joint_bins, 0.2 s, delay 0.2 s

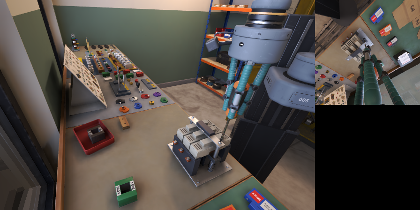R joints -18 85 14 114 -16 62 133, 336 -229 1121, 1 1 -100, 60 80 2, 28. Torso joints 883. Base. Camera 732 -283 1345, -78 -32 -54, -41 91 4

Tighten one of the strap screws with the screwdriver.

125 130 129 122 124 135 80 38 128 128 128 128
